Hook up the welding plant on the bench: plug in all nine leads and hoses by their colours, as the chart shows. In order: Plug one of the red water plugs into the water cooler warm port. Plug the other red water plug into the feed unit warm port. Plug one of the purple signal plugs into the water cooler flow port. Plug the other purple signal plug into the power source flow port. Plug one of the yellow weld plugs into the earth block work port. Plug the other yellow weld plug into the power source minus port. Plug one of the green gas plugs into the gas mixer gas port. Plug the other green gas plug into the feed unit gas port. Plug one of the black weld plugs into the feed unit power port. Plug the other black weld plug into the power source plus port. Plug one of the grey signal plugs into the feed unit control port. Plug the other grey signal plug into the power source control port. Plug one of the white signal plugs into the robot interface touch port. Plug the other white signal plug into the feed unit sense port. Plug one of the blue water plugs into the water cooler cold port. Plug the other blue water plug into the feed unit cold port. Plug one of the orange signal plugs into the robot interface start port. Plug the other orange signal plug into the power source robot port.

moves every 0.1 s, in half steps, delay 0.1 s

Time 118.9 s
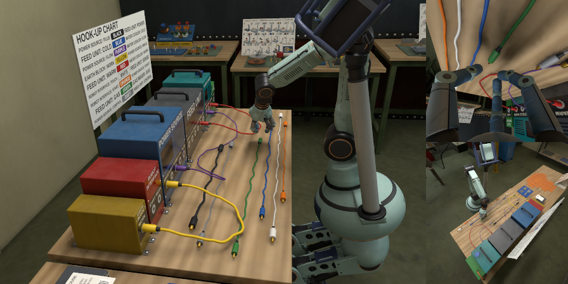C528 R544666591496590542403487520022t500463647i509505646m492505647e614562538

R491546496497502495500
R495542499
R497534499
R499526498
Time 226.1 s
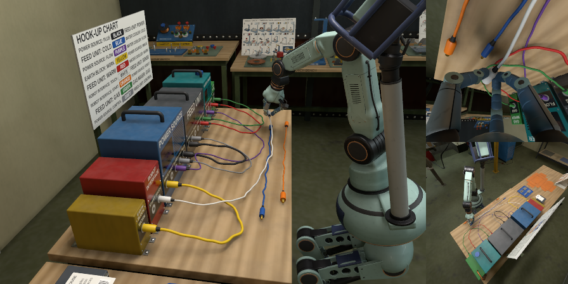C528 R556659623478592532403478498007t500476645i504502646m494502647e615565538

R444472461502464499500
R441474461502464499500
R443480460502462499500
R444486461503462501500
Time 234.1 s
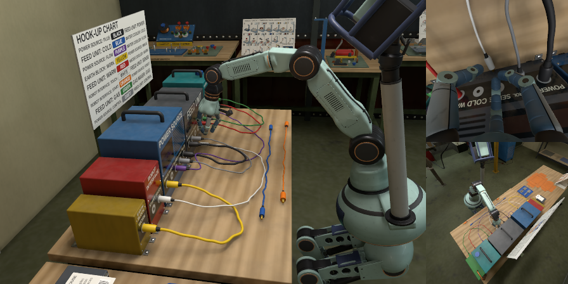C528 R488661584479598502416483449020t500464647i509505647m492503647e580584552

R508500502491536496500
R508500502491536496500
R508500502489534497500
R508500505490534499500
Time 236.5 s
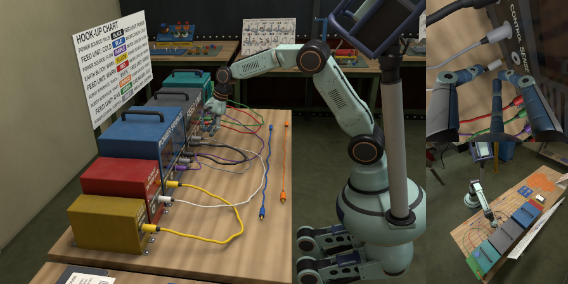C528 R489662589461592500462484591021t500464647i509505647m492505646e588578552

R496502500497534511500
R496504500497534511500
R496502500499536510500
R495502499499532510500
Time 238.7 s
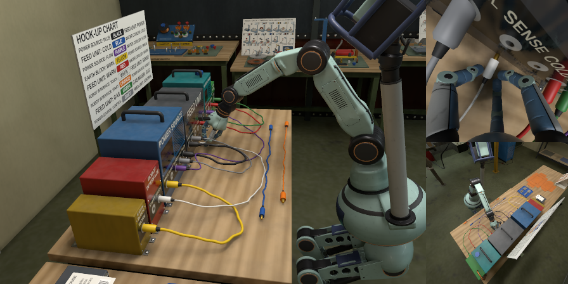C528 R489677592454587517513488598021t500464647i509505647m492505646e586579551

R500510500
hold
hold
Rt500504500i496498500m504498500
R500502500
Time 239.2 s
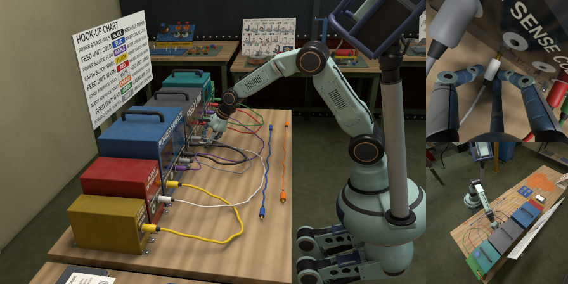C528 R489678592453587516513488599021t500465646i509505647m492505646e586579551

Ri495497500m504498500
Rt500504500m503498500
R501502502t500504500
Rt500504500
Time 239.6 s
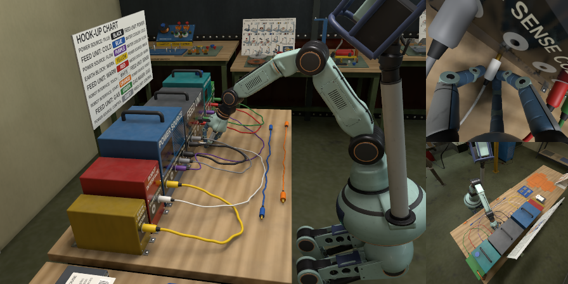C528 R489678592454587516513488599014t500469646i507503648m493503648e586579551

Rt500499500
R498500501t500510496i483491489m516491489
R498484501t500521491i471484476m528484477
R500462500t500525488i468483470m532483471
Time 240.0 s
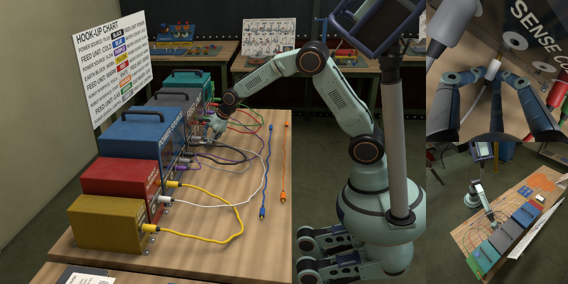C528 R488677592454587516513488598010t500472646i505501647m494501647e586579551

R499438498500502500500t500520492i473486478m527486478
R497424495502504499500
R504420488504504500500
R516430481504506500500
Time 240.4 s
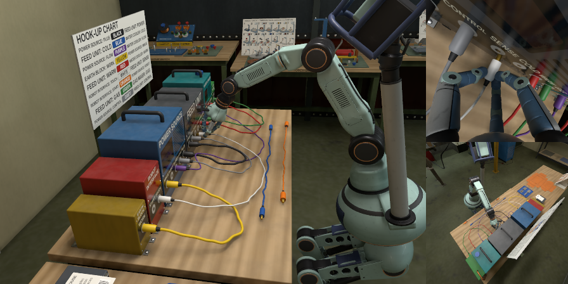C528 R488663591454587518514487598009t500473645i505501647m494501647e590576549

R532470479
R537518480502504499500
R514532489
R490528499
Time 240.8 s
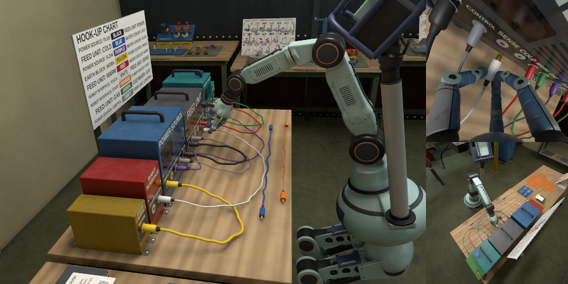C528 R494660587455587522518485597009t500473645i505501647m495501647e597572545

R486518504
hold
hold
hold
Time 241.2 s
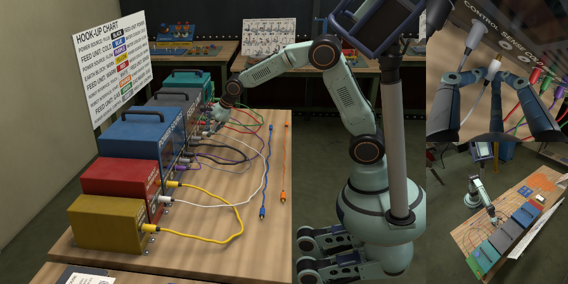C528 R493663588455587522518485597009t500473645i505501647m495501647e595573545

hold
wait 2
R488500503500500504500
R477500504502498508500
R477500504501498506500
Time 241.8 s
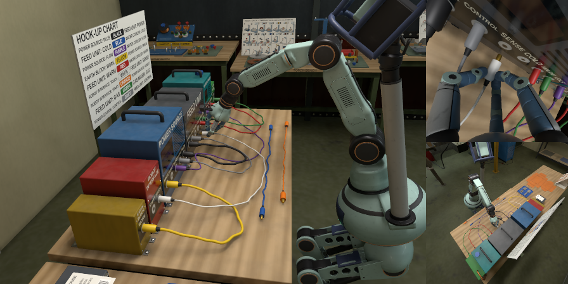C528 R491663588453586522518485597009t500473645i505501647m495501647e594574546

R483502503
R486500504
R489498502
R494500501
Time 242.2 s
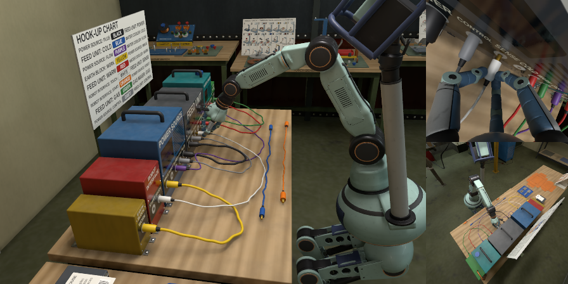C528 R487663589452585522517485597009t500473645i505501647m494501647e592575546

Rt500522490i470485474m530485474
Rt500525488i468483470m533483470
Rt500527487i465482466m535482466
hold
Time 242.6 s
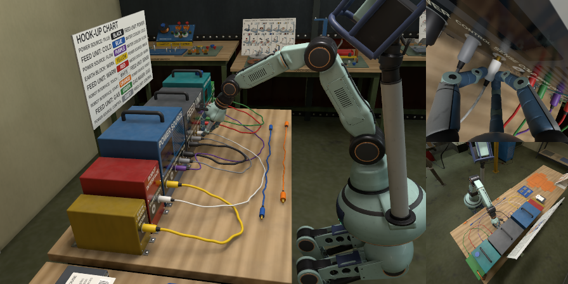C528 R487663589452585522517485597009t500473645i504501647m495501647e591575547

R494500501
R488500503
R483502503
R483502503
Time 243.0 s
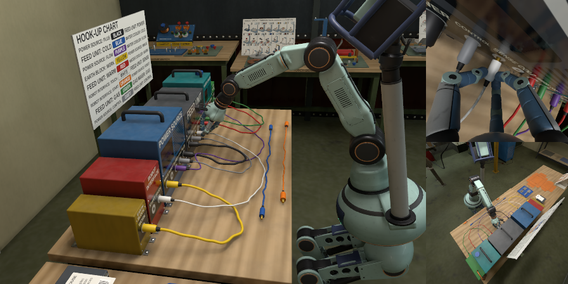C528 R486663589452585522517485597008t500473645i504501646m494501647e590576547

R481500504
R478500506
R481502504
Rt500527487
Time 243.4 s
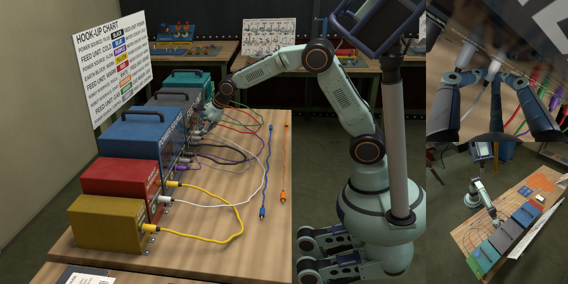C528 R484663589452585521517485597008t500473645i503501646m494501647e589577548

hold
hold
R498502501
R506502499
R506502499
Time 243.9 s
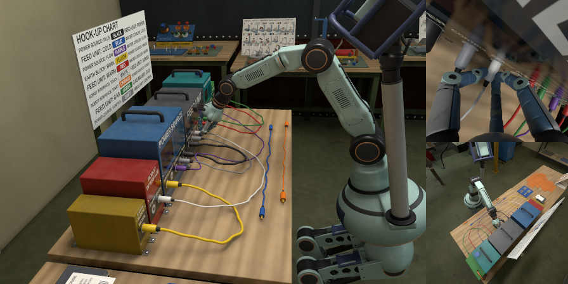C528 R484663589452585521517485597008t500473645i504501646m494501647e589577547

Rt500524489i468483470m533483470
R504500500t500525488i467482468m534482468
Rt500527487i466482466m535482466
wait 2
Rt500497500i497500496m503500497
Rt500495500i504504500m497504500
Rt500494500i504504500
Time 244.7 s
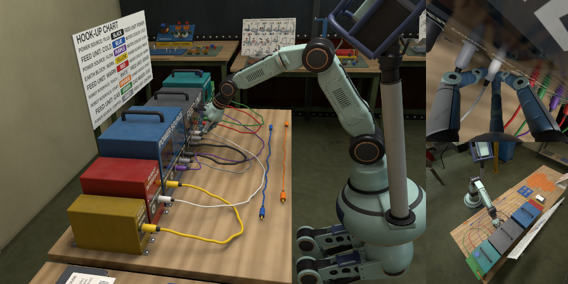C528 R484663589451585522518485597011t500472645i505502647m494502647e590576547

hold
Rt500499500m499501500
Rt500500501
Rt500500501
Rt500499501
hold
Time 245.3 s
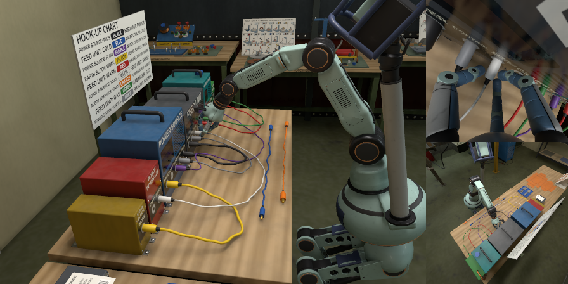C528 R485663589451585522517485597019t500467646i509505647m492505647e590576547

hold
R509480499
R521458499
R542444496500498500500
R560442495501496497500
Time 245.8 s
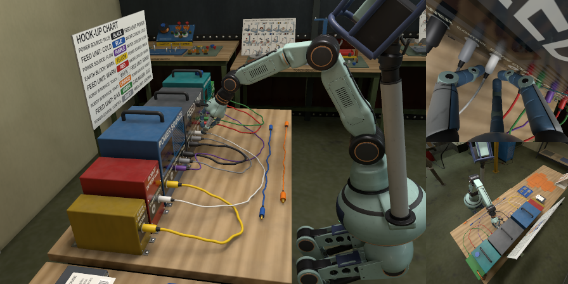C528 R490655589451585522517485597019t500467646i509505647m491505647e596572545

R564456506501486490500
R561476520500474481500
R554488528500470477500
R549492531501468478500
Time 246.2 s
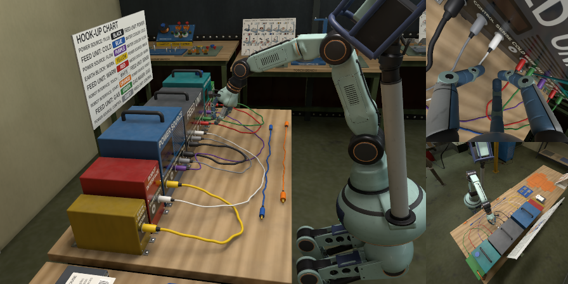C528 R502648591456588516502483599019t500467646i509505647m491505647e604569543

R545496532504468479500
R546496531504468479500
R545496529505470478500
R546498531505470478500
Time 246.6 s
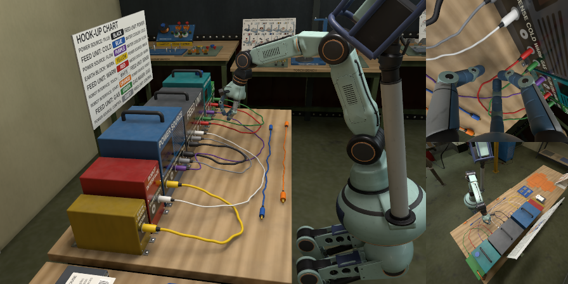C528 R514647598469595509472482594019t500467646i509505647m491505647e604569545

R544500530507470480500
R545502529509468480500
R547506528512468481500
R548506525512470481500
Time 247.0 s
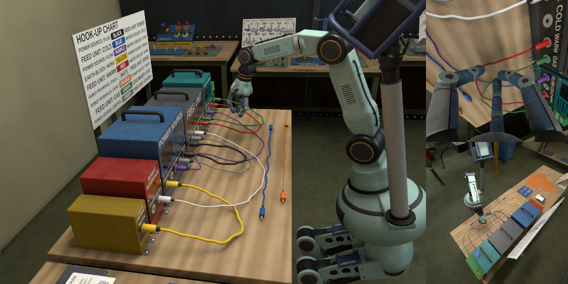C528 R524648605480598510448481583019t500467646i509505647m491505647e604569547

R548508525512470481500
R549512527513470483500
R549514527514470485500
R548514525516468484500
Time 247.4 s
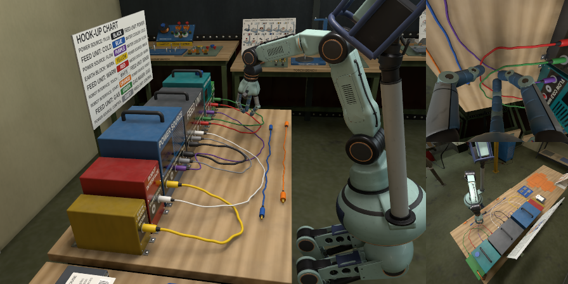C528 R534650610488598515430481569019t500467646i509505647m491505647e605569546

R548518525516470484500
R549520524517470485500
R551520523518468487500
R551522523519470489500
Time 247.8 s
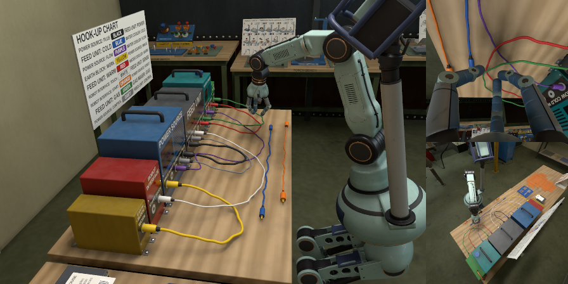C528 R546655617494596526412483545019t500467646i509505647m491505647e609567543

R552524525519470489500
R551524523518470491500
R547530521517472494500
R542538519516476492500
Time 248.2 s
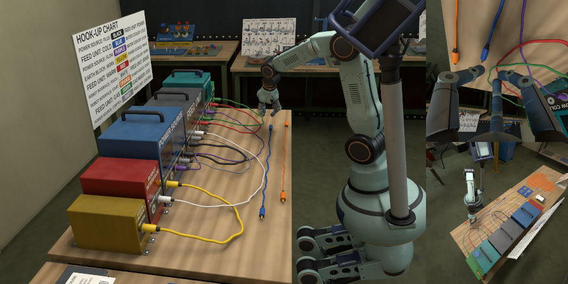C528 R557660623493592538404484521019t500467646i509505647m491505647e614566540

R526542512511486496500
R509542504
R502526499
hold
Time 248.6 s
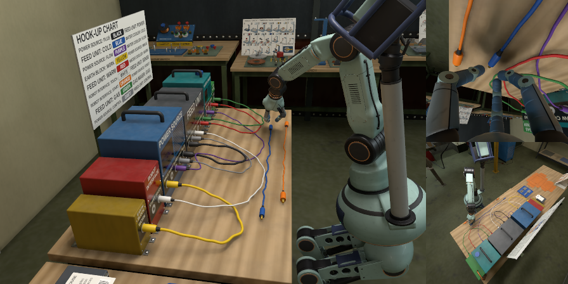C528 R561668624492590542402485514019t500467646i509505647m491505647e613566540

hold
hold
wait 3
R493514497500500496500
R488530496499500494500
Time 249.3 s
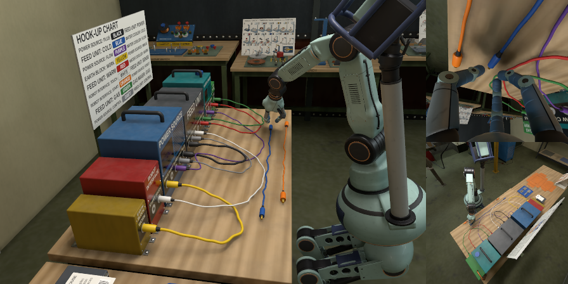C528 R561669624492590542402485514019t500467646i509505647m491505647e612566542

R489536497500500496500
R496534498
R499528498
R500520500
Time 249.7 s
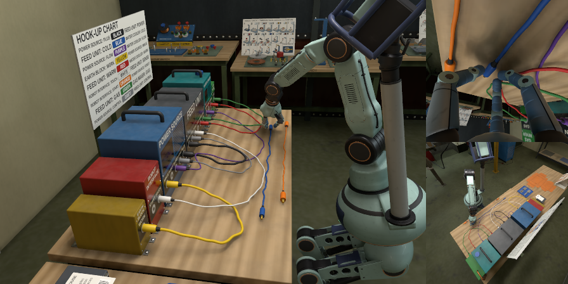C528 R559676623495591542402488514019t500467646i509505647m491505647e608568545

R500510500
hold
Rt500499501
hold
Rt500504501i495497500m504497500
hold
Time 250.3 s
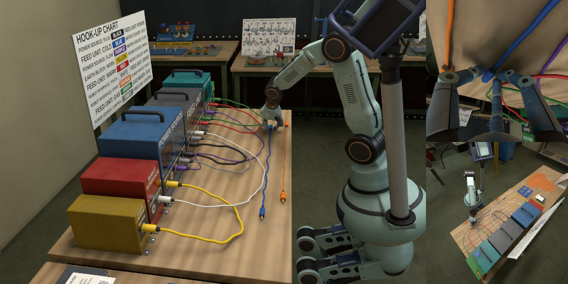C528 R559678623495591542402488514019t500467646i509505647m491505647e608568546

Rt500505500m504497500
Rt500506500
R500504500t500506500m504499499
Rt500503500
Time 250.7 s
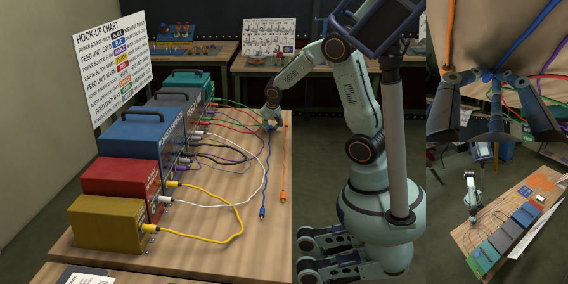C528 R559678623495591542402488514012t500472647i506503648m493503648e608568546

Rt500510496i484491490m516492490
R498506501t500521490i471484477m528485477
Rt500529484i464480464m535481465
hold
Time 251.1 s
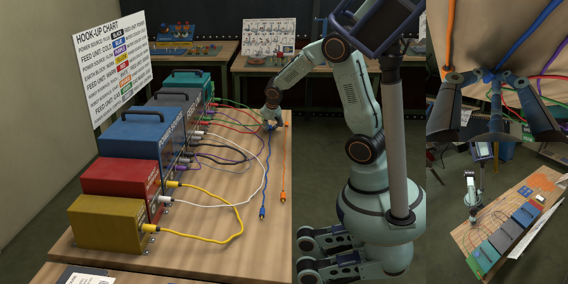C528 R559678623495591542402488514008t500475646i505502647m495501647e607568546

R500500500i464480464m535482466
R500482500i465480465
R498458501t500524488i467482469m533483470
R491440505500494500500t500519492i473485478m527486479
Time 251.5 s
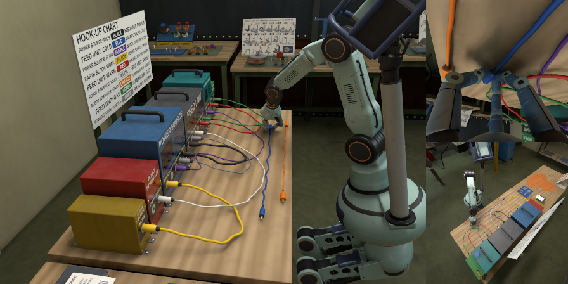C528 R559677623495591542402488514007t500476645i505502647m495501646e608568545

R481434511499484498500
R473446516500474500500
R466460521500468500500i472485477m527486478
R462466523500464500500
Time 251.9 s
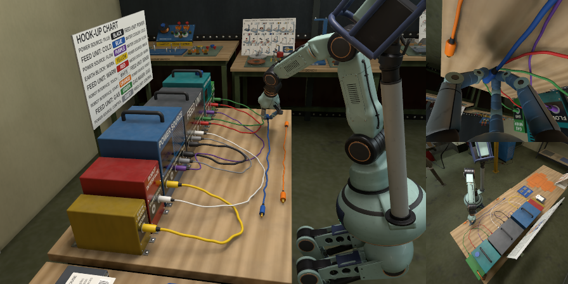C528 R554663626489591541401488500007t500475646i505502647m495501647e611566542

R460468522500464500500
R462470523501464502500
R462470523499464503500
R462472523498464501500
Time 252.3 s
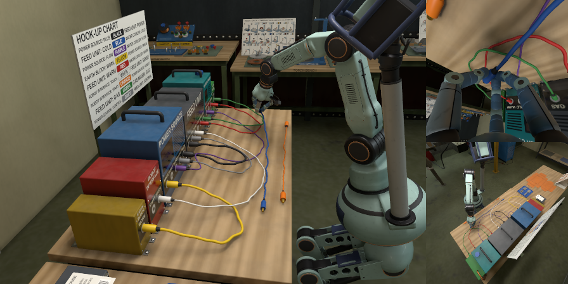C528 R545656631478591536405488473007t500475646i505502647m495501647e609567546

R463478524500464500500
R463482524501464502500
R463488524501464502500
R463492524500464500500
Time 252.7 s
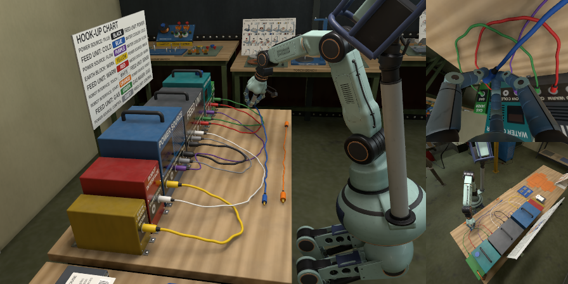C528 R538651635470591529414487451007t500475646i505502647m495501647e606569550

R462496523498464501500
R463500524499466503500
R464506526501464502500
R463510524500464500500
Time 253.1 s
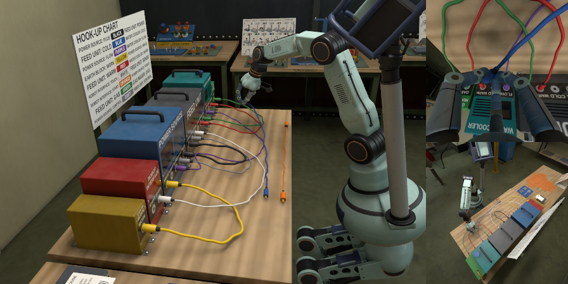C528 R528650641462591519433486427007t500475646i505502647m495501647e600575561

R463514524498466501500
R463516524498466501500
R463518527500464500500
R463520527500464500500
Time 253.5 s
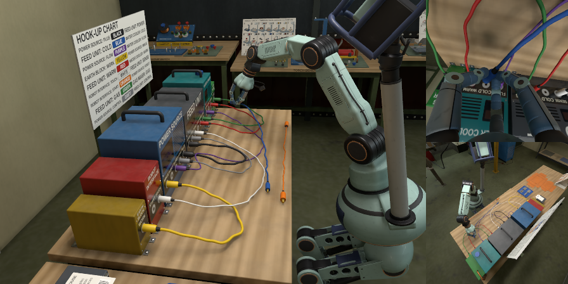C528 R519653645458591507455486412007t500475646i505502647m495501647e594583573

R463520527498466501500t500521490i471484475m529486476
R460526526499470503500t500519491i472485477m527486478
R458532523499474503500t500521490i471484475m529486476
R460532515500484500500t500520491i472485476m527486477
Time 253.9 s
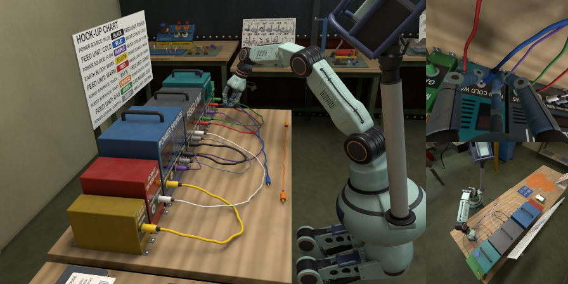C528 R511659651458591496478485404007t500475646i505502647m495501647e587596585

R467528508t500519491i472485477m527486478
R482516501
hold
hold
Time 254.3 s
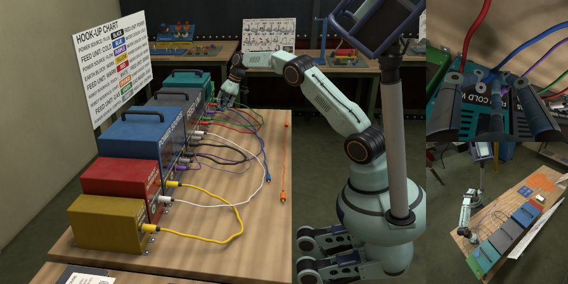C528 R505664652458591494482485403007t500475646i505502647m495501647e584601587

hold
hold
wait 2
R488496503499498503500
R475492505499496503500
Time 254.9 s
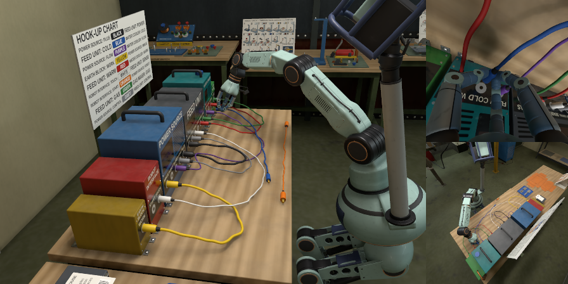C528 R505663652458590494482485403007t500475646i505502647m495501647e584601588

R473494505
R479496503
R485498502501500502500
R488500503
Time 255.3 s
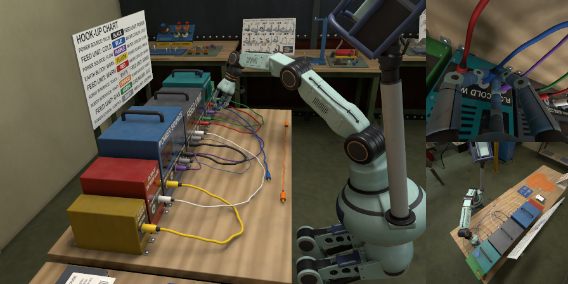C528 R500662653457590493484485402007t500475646i505502647m495501647e582606590

hold
Rt500521490i471484475m528485476
Rt500523489i468482471m531484472
Rt500526487i465481467m534482468
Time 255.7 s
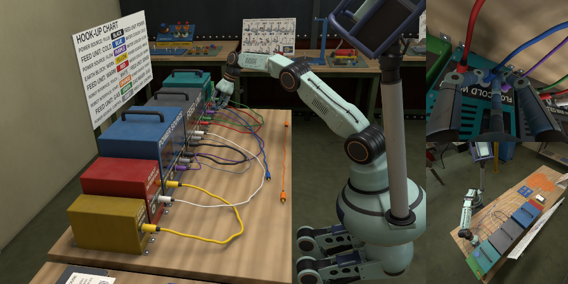C528 R499662653457590493484485402007t500476646i505502647m495501647e581607591

R498500501t500527486i464480465m535482466
R494500501
R488500503
R483500503
R483500503
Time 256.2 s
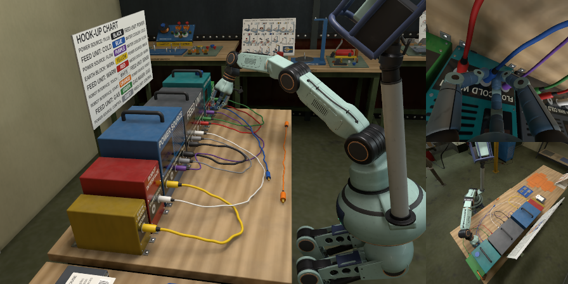C528 R497662654457590493484485402006t500476645i505502647m496501646e580610592

R482500501
R480502502i463480464
R480502502
hold
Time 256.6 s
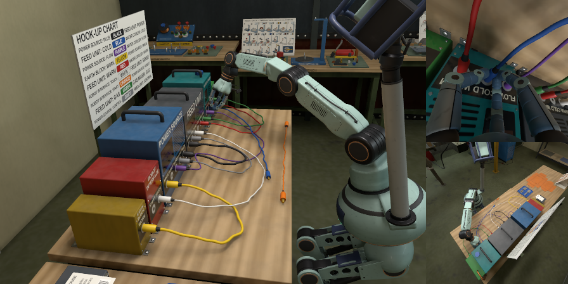C528 R495662654457590493484485402006t500477645i506502648m497501646e579613593

Rt500526486
hold
R491500501
R499500498
R506500499
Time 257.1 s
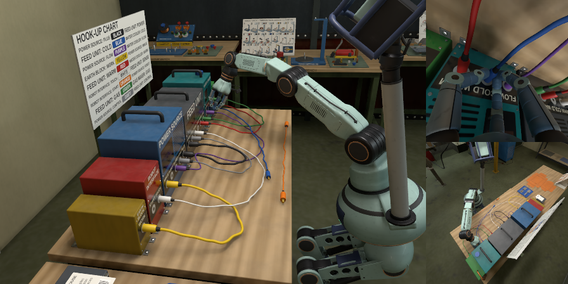C528 R495662654457590493484485402006t500477645i506502648m497501646e579613593

R506500499
Rt500524488i465481468m532483470
Rt500525487i465481466m532482468
Rt500526486i464480464m534482466
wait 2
Rt500489500i495498495m502500497
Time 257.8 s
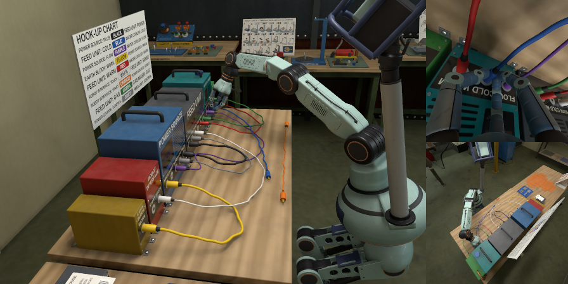C528 R496662654456590494484485402006t500477645i505502648m496501647e580611592

Rt500484499i503503499m495504500
Rt500485499
Rt500489500
Rt500500502
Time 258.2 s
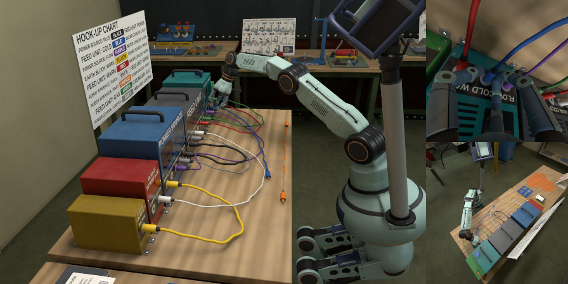C528 R496662654456590494484485402020t500464644i508504647m492503646e580610592

Rt500505502
hold
hold
hold
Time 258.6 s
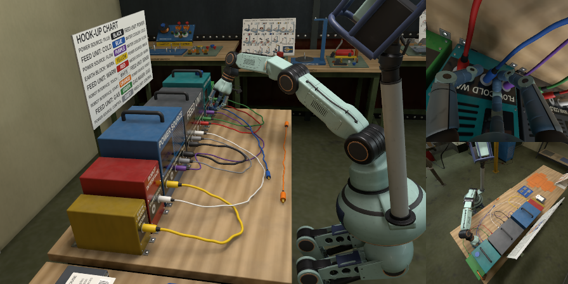C528 R496662654457590493484485402020t500466646i508505647m491505647e580610592

hold
R510480497
R519458493
R539444488499500498500
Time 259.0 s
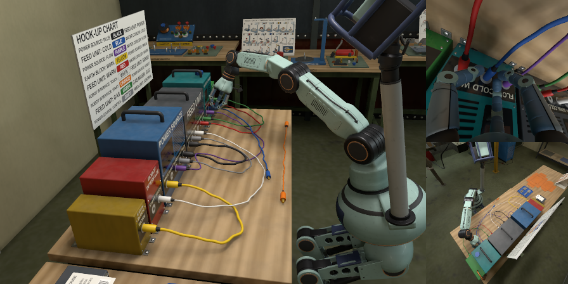C528 R498657653456590494484485402020t500466646i508505647m491505647e581607591

R555444479498504497500
R555454448498512492500
R545474419495520484500
R531486404493526481500
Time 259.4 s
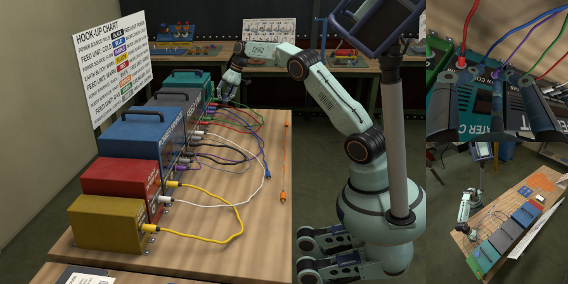C528 R510648643461592495475484404020t500466646i508505647m491505647e588590578

R525494401490528480500
R524496400489528481500
R525496398489530481500
R525496401489530481500
